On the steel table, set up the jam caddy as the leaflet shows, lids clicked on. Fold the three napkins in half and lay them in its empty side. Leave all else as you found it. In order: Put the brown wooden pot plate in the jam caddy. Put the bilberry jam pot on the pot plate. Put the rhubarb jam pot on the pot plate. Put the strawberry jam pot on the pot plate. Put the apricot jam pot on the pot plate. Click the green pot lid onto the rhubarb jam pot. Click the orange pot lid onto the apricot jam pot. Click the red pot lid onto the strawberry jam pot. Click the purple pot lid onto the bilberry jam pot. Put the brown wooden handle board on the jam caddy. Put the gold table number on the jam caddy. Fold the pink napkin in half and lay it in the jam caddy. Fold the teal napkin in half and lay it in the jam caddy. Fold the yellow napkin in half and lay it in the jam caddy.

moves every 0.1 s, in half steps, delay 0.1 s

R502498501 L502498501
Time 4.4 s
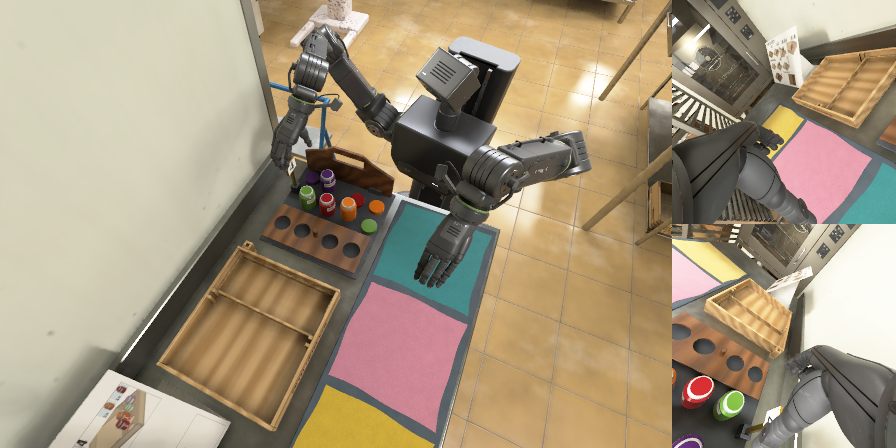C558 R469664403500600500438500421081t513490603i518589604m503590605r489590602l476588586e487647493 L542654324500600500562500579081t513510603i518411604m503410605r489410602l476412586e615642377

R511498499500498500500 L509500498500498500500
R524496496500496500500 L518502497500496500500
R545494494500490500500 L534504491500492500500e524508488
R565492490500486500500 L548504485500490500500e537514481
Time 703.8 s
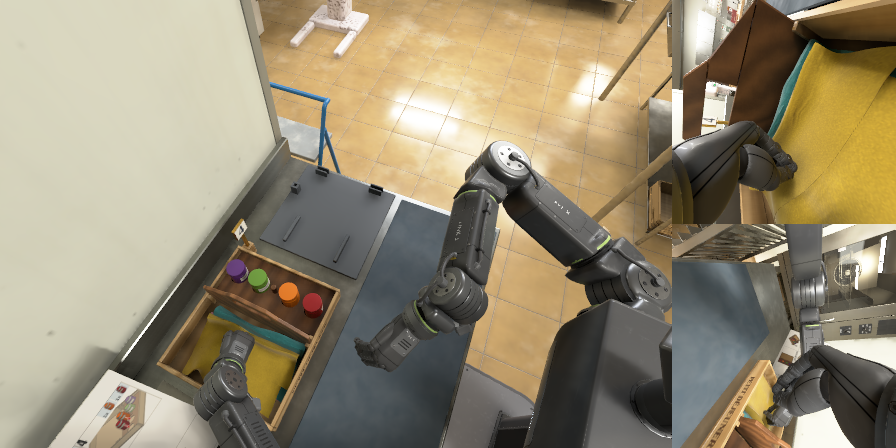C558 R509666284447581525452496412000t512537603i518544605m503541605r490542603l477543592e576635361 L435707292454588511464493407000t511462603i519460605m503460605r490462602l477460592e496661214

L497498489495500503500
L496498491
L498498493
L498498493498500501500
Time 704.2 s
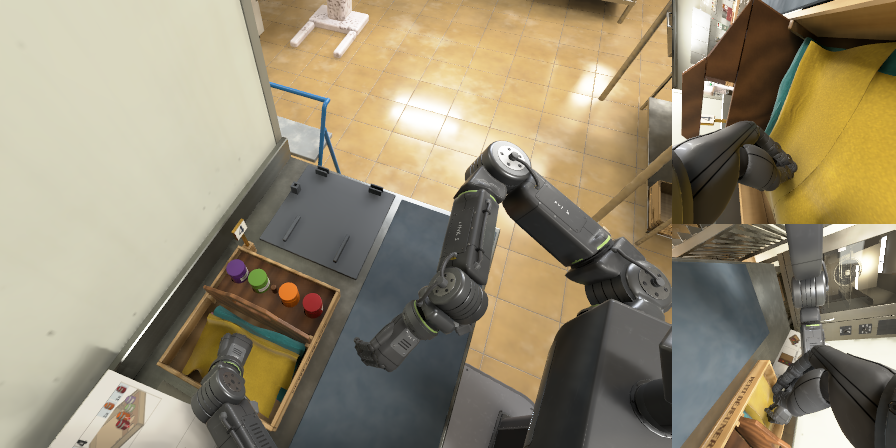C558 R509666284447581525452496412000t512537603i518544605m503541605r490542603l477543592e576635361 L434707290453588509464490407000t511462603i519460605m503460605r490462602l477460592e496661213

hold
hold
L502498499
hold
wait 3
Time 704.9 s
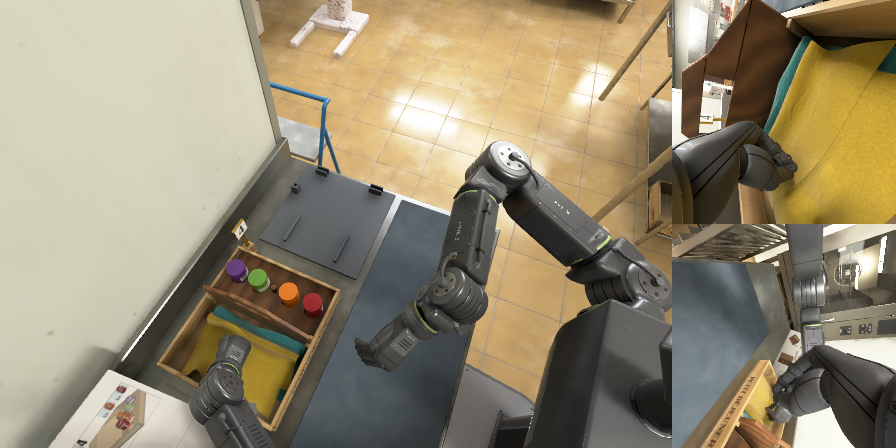C558 R509666284447581525452496412000t512537603i518544605m503541605r490542603l477543592e576635361 L433707290453588509464489407000t511462603i519460605m503460605r490462602l477460592e496661213

L502500501
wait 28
L502500499
L502502499
L501502498
L499502496498500501500
L498502493
L496502491495500503500
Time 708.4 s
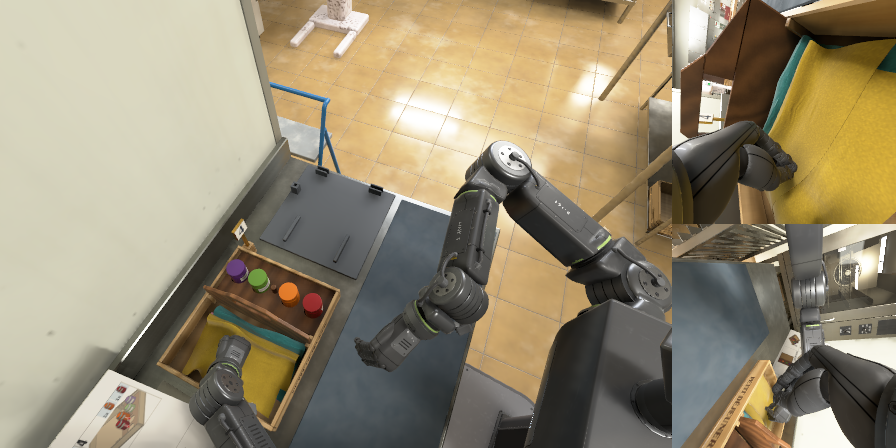C558 R510666285447581525452496412000t512537603i518544605m503541605r490542603l477543592e576635361 L433708289452587508464489408000t511462603i519460605m503460605r490462602l477460592e496661214

L495502490
L495502488495500503500
L495502488
L495502488496500501500
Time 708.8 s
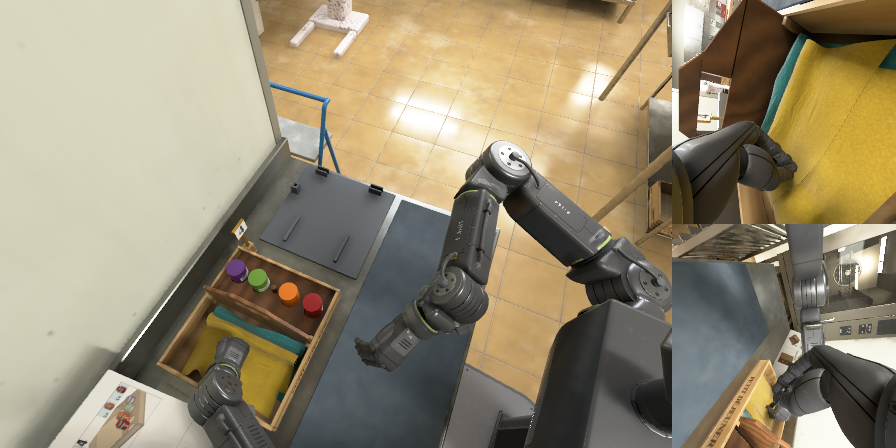C558 R510666285447581525452496412000t512537603i518544605m503541605r490542603l477543592e576635361 L432708288451587507464487408000t511462603i519460605m503460605r490462602l477460592e496661214

L496502491496500501500
L498502493
L499502496498500501500
hold
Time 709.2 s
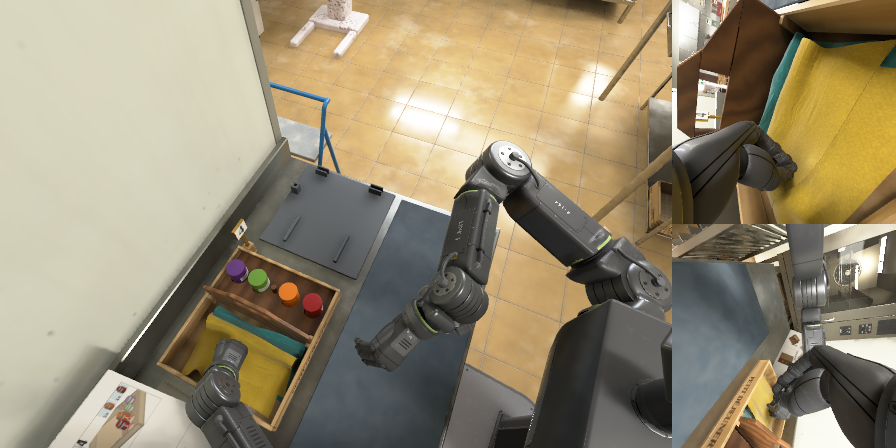C558 R510666285447581525452496412000t512537603i518544605m503541605r490542603l477543592e576635361 L431708287451587505464485408000t511462603i519460605m503460605r490462602l477460592e496660214

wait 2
L499502496
L498502493498500501500
L496502491
L495502490495500503500
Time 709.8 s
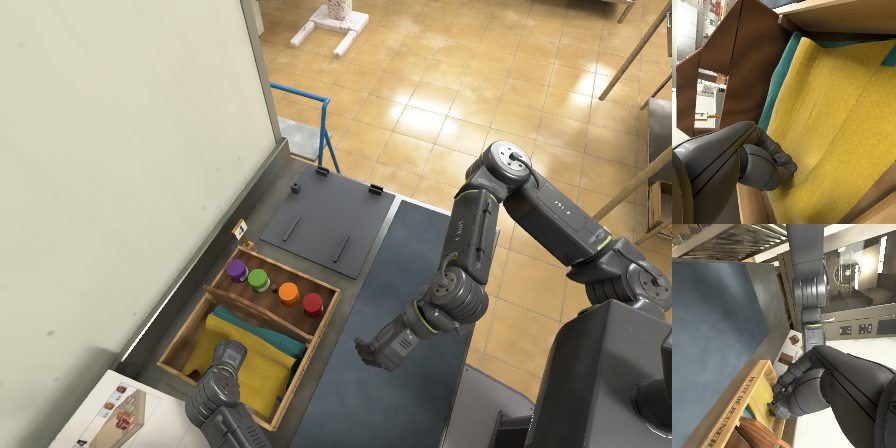C558 R510666285447581525452496412000t512537603i518544605m503541605r490542603l477543592e576635361 L431708286450587504464484408000t511462603i519460605m503460605r490462602l477460592e496660214

L495502490
L495502490495500503500
L495502488495500503500
L495502488
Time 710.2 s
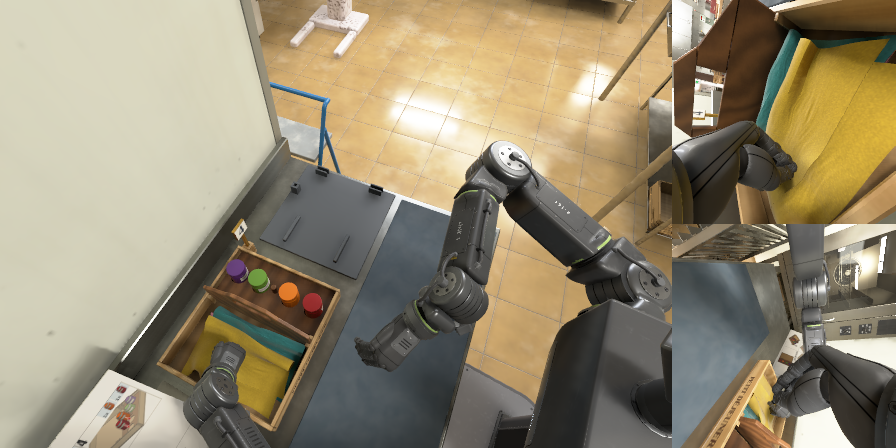C558 R510666285447581525452496412000t512537603i518544605m503541605r490542603l477543592e576635361 L430708285449586502464481409000t511462603i519460605m503460605r490462602l477460592e496660214

L496502491496500501500
L498500493
L499496496
L501490498
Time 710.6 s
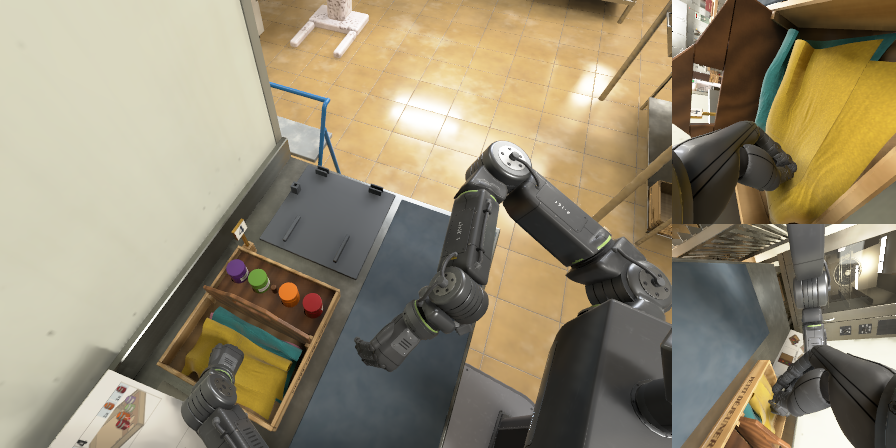C558 R510666285447581525452496412000t512537603i518544605m503541605r490542603l477543592e576635361 L429708283449586501464479409000t511462603i519460605m503460605r490462602l477460592e496660214

L501484504
L503480511502498501500
L507480521504500499500
L507484527507500498500
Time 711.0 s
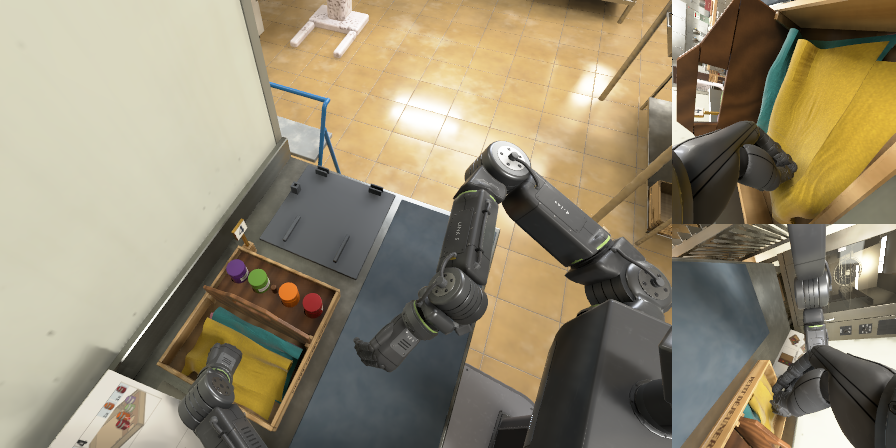C558 R509666284447581525452496412000t512537603i518544605m503541605r490542603l477543592e576635361 L428706284449586501464480409000t511462603i519460605m503460605r490462602l477460592e496659215

L506492531507500496500e502494530
L505500533507500496500e503500534
L506504529507500498500t502495499i498503499m501501499r500496500l500496500
L505510520
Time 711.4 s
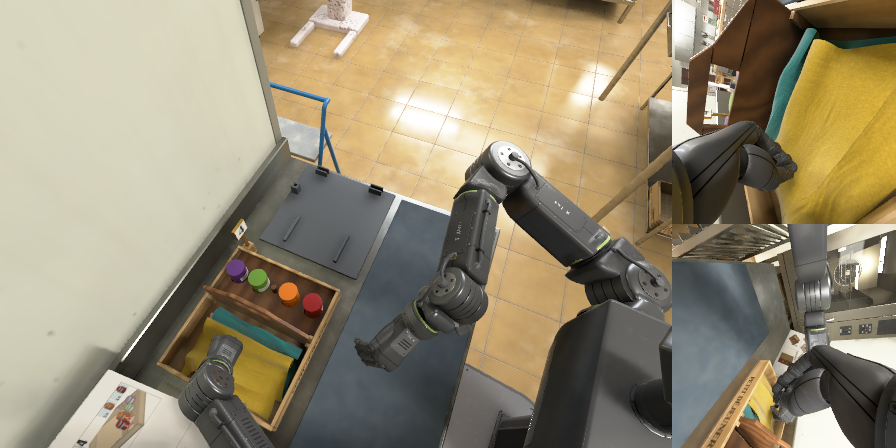C558 R509666284447581525452496412000t512537603i518544605m503541605r490542603l477543592e576635361 L429705290451587504464484408000t511462603i519460605m503460605r490462602l477460592e496658219

L505514512t502494498
L503514505t502495498i500503499m500501499
L504512501t501499499i501501499m499500499
L504508499t502491496i500507497m500504498r500504500l500504500
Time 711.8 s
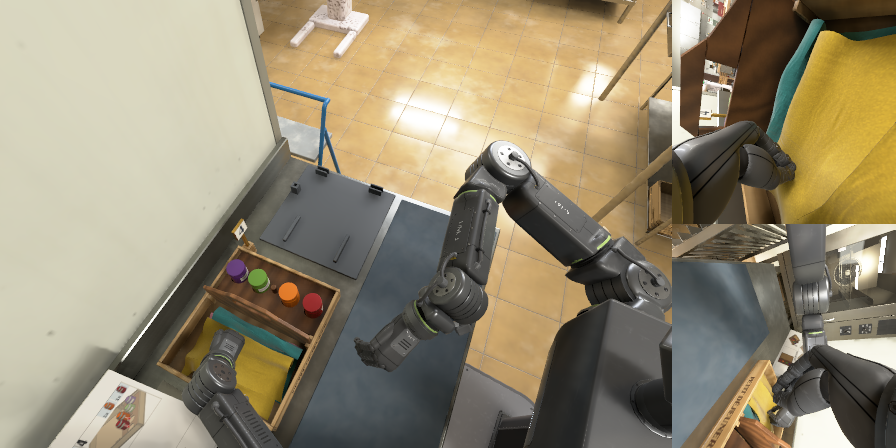C558 R509666284447581525452496412000t512537603i518544605m503541605r490542603l477543592e576635361 L429707292451587506464486408000t512464604i518458606m504459605r490458602l477456592e496660221

L502504499t503484493i498511495m500506497
L501502496t503482493i498510496m501506498
L498500493498500501500t504483493i499509496
L496498491i501509496
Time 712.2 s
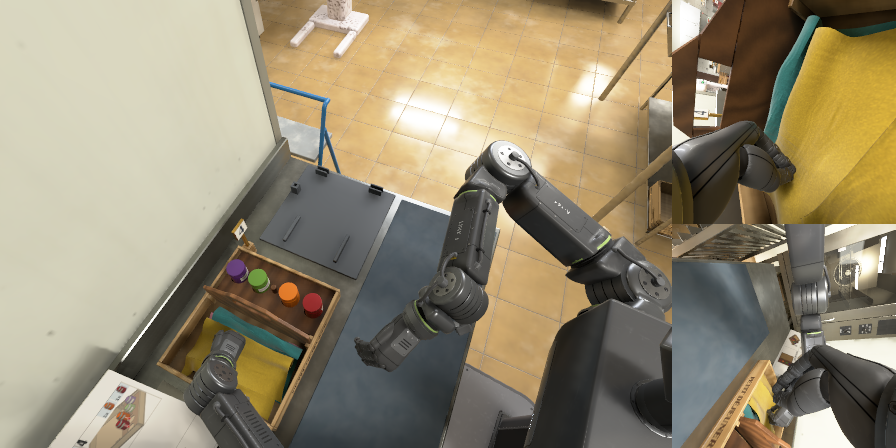C558 R509666285447581525452496412000t512537603i518544605m503541605r490542603l477543592e576635361 L429708292451587506464485408000t509464604i515461604m503459606r489461602l477460592e496660221

L497498489498500501500
L498498487498500501500
L498498487496500501500
L495498488495500503500
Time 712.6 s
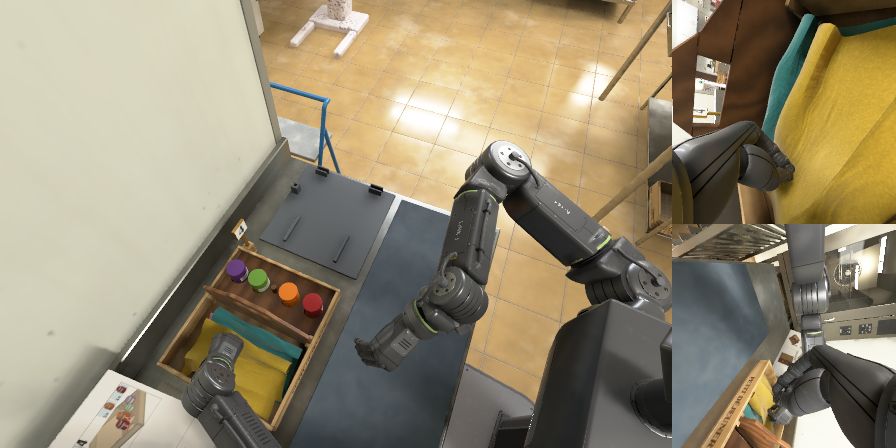C558 R509666285447581525452496412000t512537603i518544605m503541605r490542603l477543592e576635361 L428708290451587504464484408000t510463604i515459605m504459606r490462602l477460592e496660221

L496500491
L498500491
hold
hold
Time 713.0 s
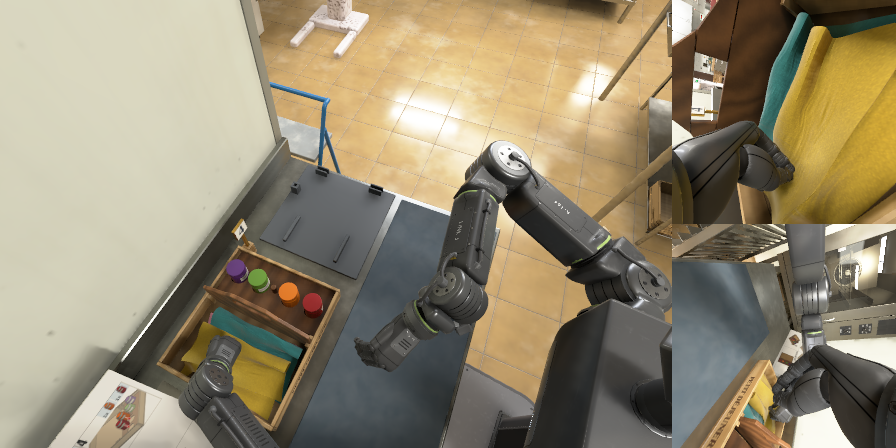C558 R509666285447581525452496412000t512537603i518544605m503541605r490542603l477543592e576635361 L427708288450586503464482409000t510463604i515459605m504459606r490462602l477460592e496660221

hold
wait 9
L502492499
L502484499
L506472500
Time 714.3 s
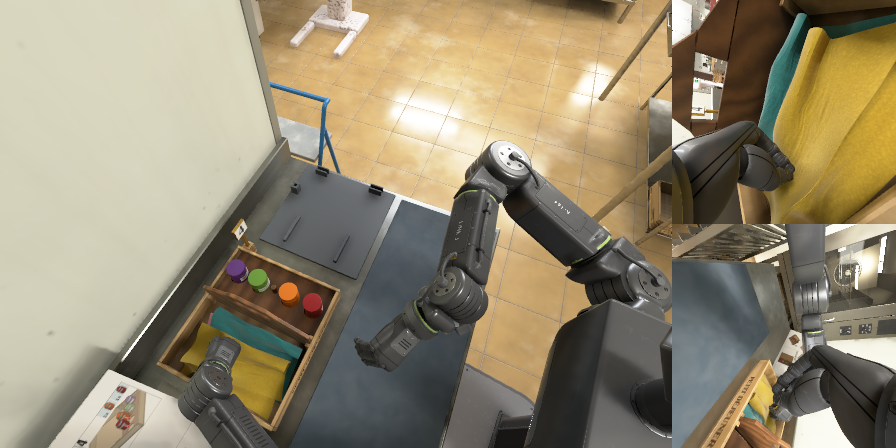C558 R509666285447581525452496412000t512537603i518544605m503541605r490542603l477543592e576635361 L427708288450586503464482409000t510463604i515459605m504459606r490462602l477460592e496660220

L510464501502500499500
L515458500
L519454499502500499500
L521454500502500499500
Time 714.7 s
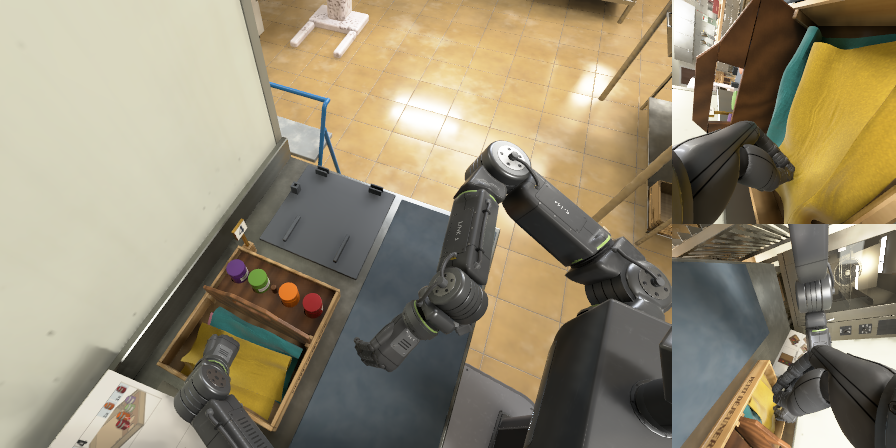C558 R509666284447581525452496412000t512537603i518544605m503541605r490542603l477543592e576635361 L428701288450587504464483408000t510463604i515459605m504459606r490462602l477460592e496657218

L521456500504500499500t504489496i502506498m500503498r500496500l500496500
L520460502t503498499i503501500m499500499
L519466499502500499500t502499499i503501500e499482487
L515474500
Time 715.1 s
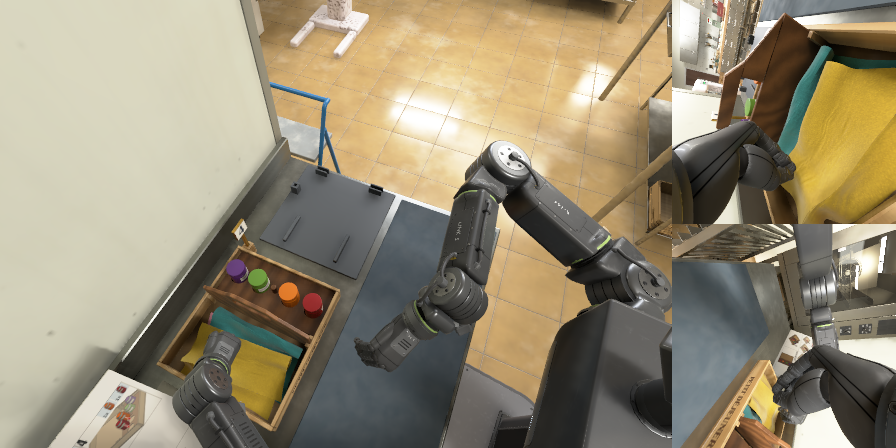C558 R509666284447581525452496412000t512537603i518544605m503541605r490542603l477543592e576635361 L431694288451587505464485408000t511464604i518458605m503458606r490458602l477457592e495654214

L511480499
L508486500t501498499
hold
hold
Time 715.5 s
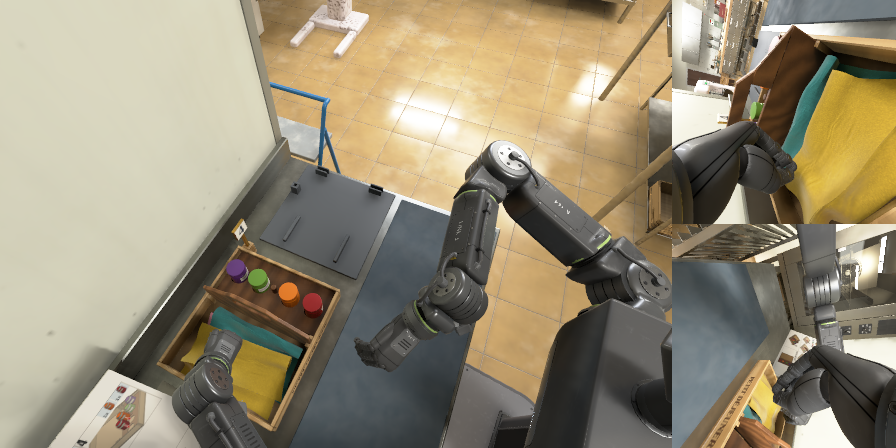C558 R509666284447581525452496412000t512537603i518544605m503541605r490542603l477543592e576634361 L432692288451587505464485408000t511464603i518458605m503458605r490458602l477457592e495652213

hold
L509502498
L516506496m501501499
L524512495
L529516494
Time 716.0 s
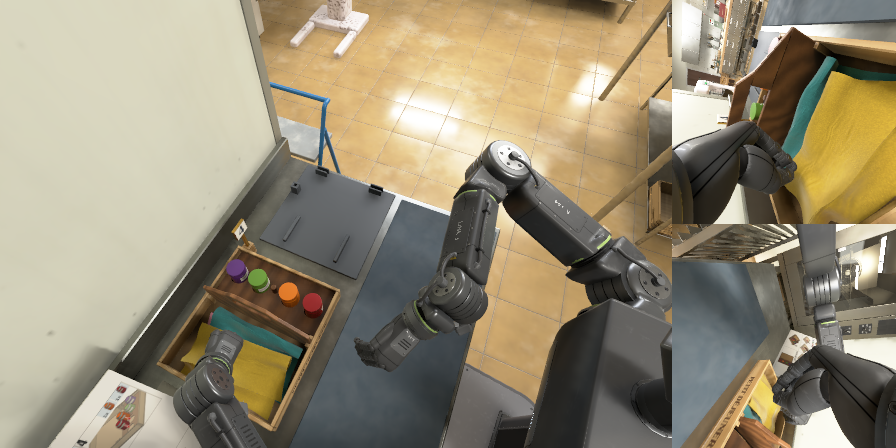C558 R509666285447581525452496412000t512537603i518544605m503541605r490542603l477543592e576634361 L433692288451587505464485408000t511464603i518458605m503458605r490458602l477457592e495653212

L534520491
L536520492m500502500
L538522490
L540522491
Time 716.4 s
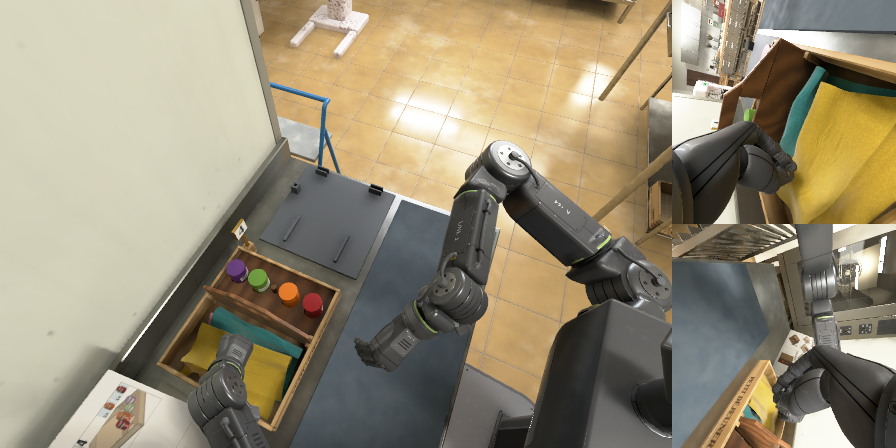C558 R509666284447581525452496412000t512537603i518544605m503541605r490542603l477543592e576634361 L439696286451587505464485408000t511464603i518458605m503458605r490458602l477457592e496654205

L540522491
L538522490
L536526492
L531530492e506506479
